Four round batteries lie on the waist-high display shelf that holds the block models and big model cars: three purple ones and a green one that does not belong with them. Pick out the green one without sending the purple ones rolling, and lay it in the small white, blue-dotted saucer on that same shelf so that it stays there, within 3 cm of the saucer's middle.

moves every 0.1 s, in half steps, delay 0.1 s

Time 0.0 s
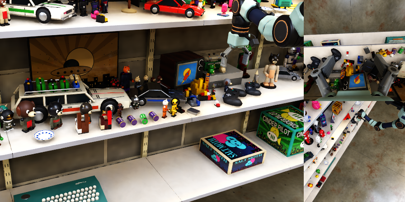C525 R592622588500600500411500455096e613567515

hold
R500502500
R500510500e500510500
R500522500e500524500
R500534500e500536500
R500542500e500542500
R500552500e500544500
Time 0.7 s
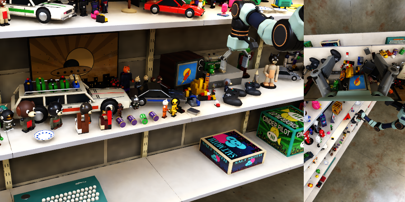C525 R592626588500600500411500455096e613571515

R500554500e500544500
R500548500e500542500
R500544500e500544500
R500542500e500544500
R500544500e500546500
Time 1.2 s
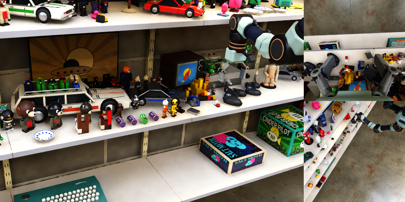C525 R592638588500600500411500455096e613582515

R500546500e500546500
R500544500e500546500
R500544500e500546500
R500544500e500546500
R500546500e500546500
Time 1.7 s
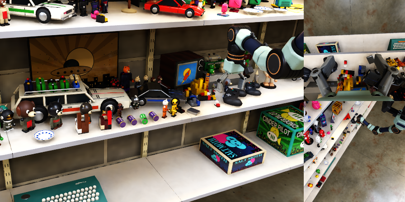C525 R592650588500600500411500455096e613594515

R500546500e500546500
R500546500e500544500
R500544500e500544500
R500542500e500544500
R500542500e500544500
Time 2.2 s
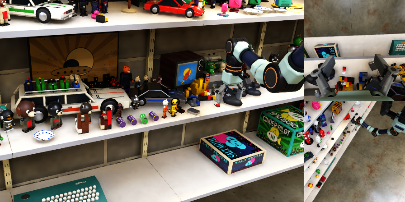C525 R592662588500600500411500455096e613605515

R500542500e500544500
R500542500e500544500
R500536500e500544500
R500528500e500538500
R499518499e500526500
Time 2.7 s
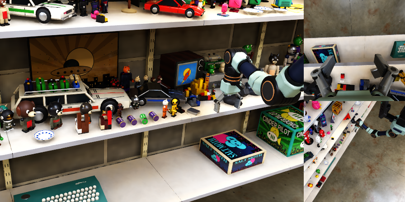C525 R592672588500600500411500455096e613616515

hold
hold
hold
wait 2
B501505500
B502515500
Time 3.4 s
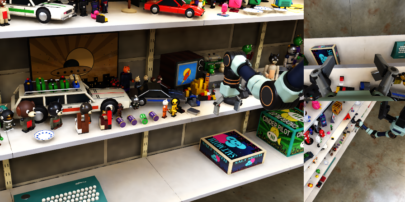C525 R592674588500600500411500455096e613619514

R497500500 B503529500
B505541500
B507552500
B508559500
B508563500
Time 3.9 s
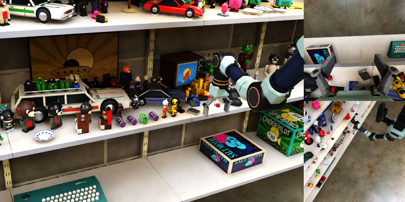C525 R577674583500600500411500455096e598619509

B508567500
B508569500
B508568500
B508562500
B508557500
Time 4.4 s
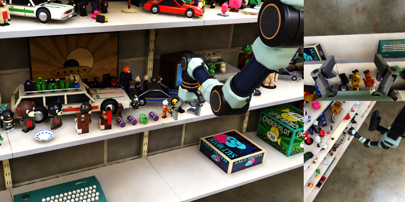C525 R545674571500600500411500455096e566619498

B506548500
B504536500
B503525500
B502512500
hold
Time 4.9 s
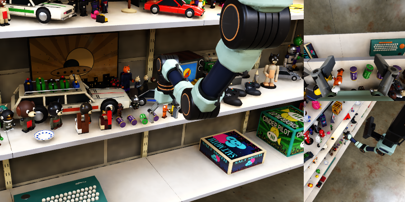C525 R523674563500600500411500455096e544619490

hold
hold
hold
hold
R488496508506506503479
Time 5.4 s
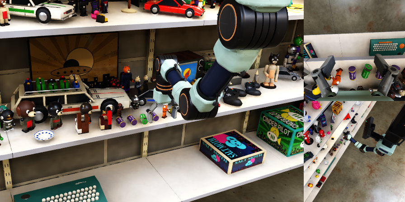C525 R523674563500600500411500455096e544619490

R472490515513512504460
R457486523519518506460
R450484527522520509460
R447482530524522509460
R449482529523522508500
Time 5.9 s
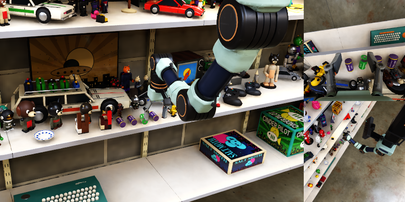C525 R515672567497599512406501465058e541620488

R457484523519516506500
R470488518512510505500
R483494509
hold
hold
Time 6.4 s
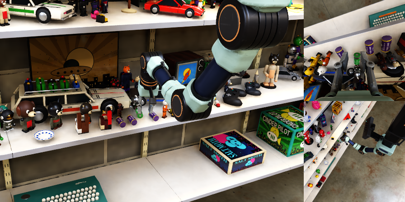C525 R505668573494597525403500477033e538619488

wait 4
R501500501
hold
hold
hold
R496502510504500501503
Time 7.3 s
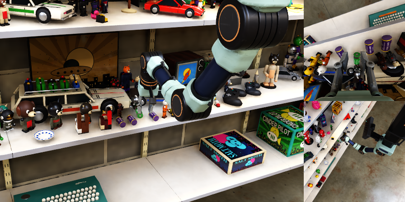C525 R506668573494597525403500477033e538619488

R489506523509502503504
R483508539514504502500
R479512549517504502500
R480526545514504502500
R486536536509502503500
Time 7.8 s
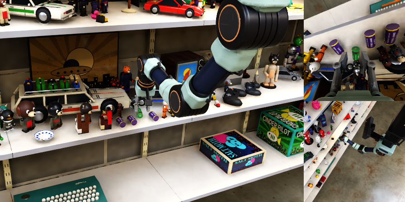C525 R502671581493594534402501479037e536617490

R491536524
R495530517
R497522509
R500516506
R500508503
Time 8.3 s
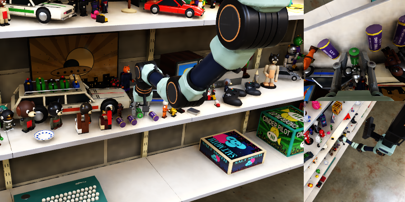C525 R500678586493593536402500480037e534613495

hold
hold
R500500500501500501476
hold
R500500500500500500500
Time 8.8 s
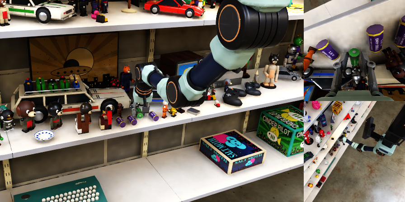C525 R500679587492593537402500480032e534612496

R500500500
hold
hold
R501498499
R501486493
R502470486
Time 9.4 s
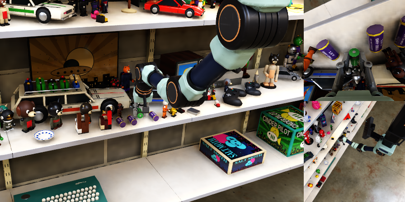C525 R500679586492593537402500480025e534613495

R506450476
R514442461
R530454435
R544480418
R549496415
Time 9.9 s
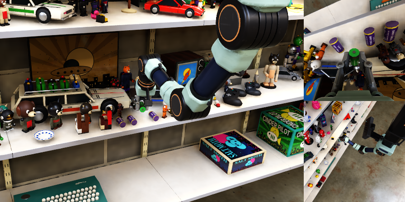C525 R504668578492592537402500480025e538620486

R544500426
R532500448
R521500465
R509500484
hold
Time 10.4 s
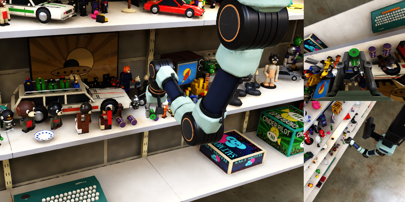C525 R513667562492593537402500480025e545629471

R500500500
hold
hold
B500505500
B500516500
B500529499
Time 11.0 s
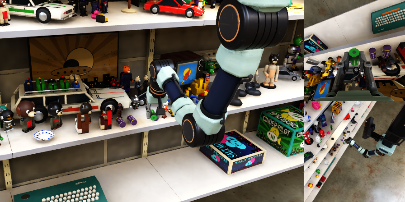C525 R513667561493593537402500480025e545630470

B500541499
B500551498
B500560498
B500565498
B500569499
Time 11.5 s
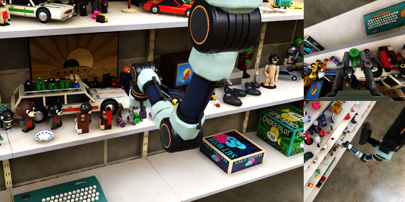C525 R495667551492593537402500480025e526630460

B500571498
B500570498
B500566498
B500561499
B500552499
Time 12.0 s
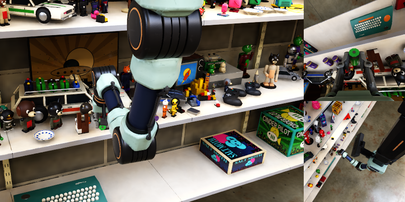C525 R464667535493593537402500481025e495630444

B500542499
B500533499
B500521499
hold
hold
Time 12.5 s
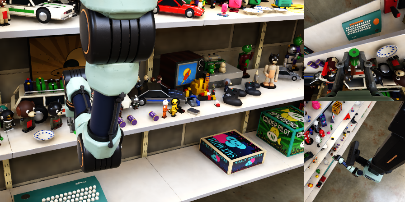C525 R445667526493593537402500481025e477630435

hold
R485500492500496500500 B500501500
R467500483500492500500
R442500475500486500500
R428502475500480500500
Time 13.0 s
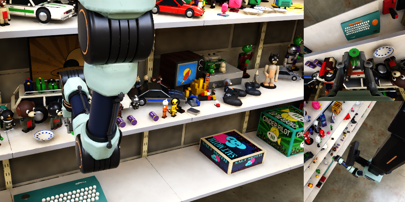C525 R442667525492593537402500479025e476630434

R413504486500476500500
R407508505500474500500
R420510532500476503500
R436510547500478503500
R458508546
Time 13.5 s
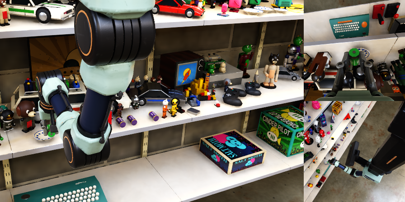C525 R422669524486593534408501460025e468627439

R475504534501494501500
R492502517
hold
R501500501
hold
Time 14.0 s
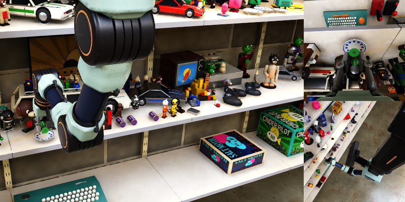C525 R416670531483593534411500454025e464622446

hold
R500508500
R499518501
R500520500
R500518500
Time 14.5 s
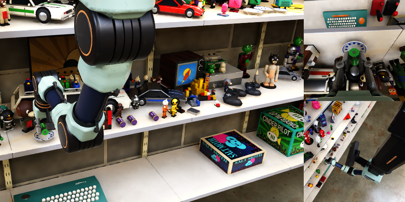C525 R416673531483593534411500455025e464622446

R500514500
R500510500
hold
R500502500
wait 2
R500502500499500499514
hold
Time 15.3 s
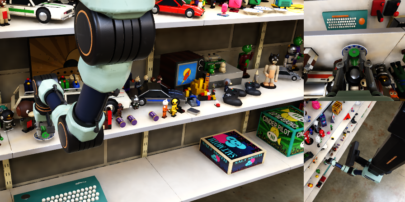C525 R416675531483592534411500455025e464622445

R500502500500500500500
hold
hold
hold
R501490496
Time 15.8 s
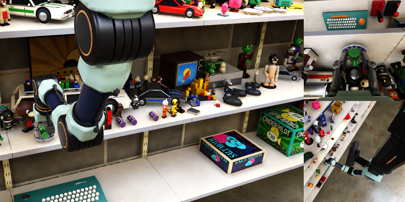C525 R416675531483593534411500455039e464622446

R505476491
R511462475
R523454454
R533458433500500500540
R540474423
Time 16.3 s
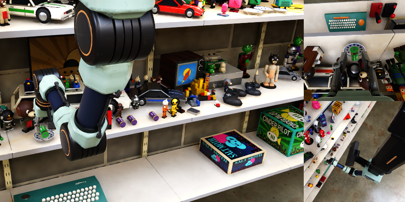C525 R419667524483592534411500455039e466625441

R536488430499500499540
R526496448499500499540
R516498471499500499534
R506500487
hold
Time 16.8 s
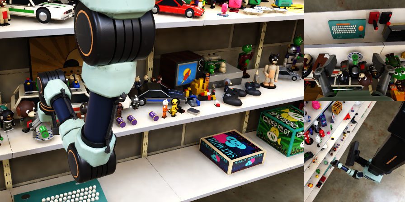C525 R426664511483593534411500455095e474631429

hold
hold
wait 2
R499500499
hold
hold
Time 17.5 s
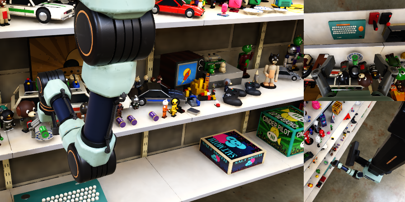C525 R426664511483593534411500455096e473631429

hold
hold
hold
hold
hold
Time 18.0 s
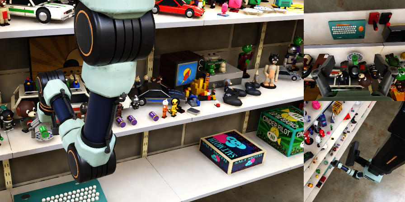C525 R426664511483593534411500455096e473631429

hold
hold
hold
hold
hold
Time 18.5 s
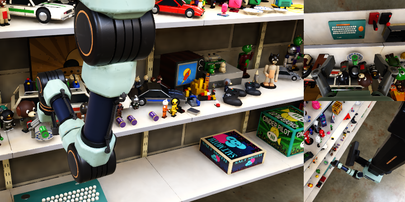C525 R426664511483593534411500455096e473631429

done
